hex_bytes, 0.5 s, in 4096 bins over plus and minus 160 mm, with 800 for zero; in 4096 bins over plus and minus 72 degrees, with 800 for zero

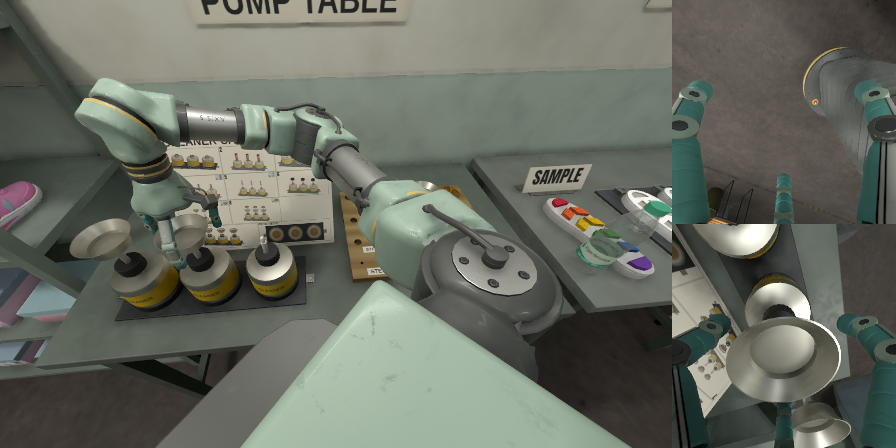R -303 388 313, -7 99 -7, -69 -10 -72, 114, tips 0 -65 146, 56 32 146, -56 33 146. L -456 381 -197, 0 100 0, 35 0 94, 142, tips 0 82 147, 71 -41 147, -71 -41 147. Base. Head -50 48. Camera 569, 0 74 67, 100 0 0

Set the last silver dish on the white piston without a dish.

8997615CB8077FB7FF31A800800800800800800800800800800800800800800800000800800800800800800800800800800800800800800
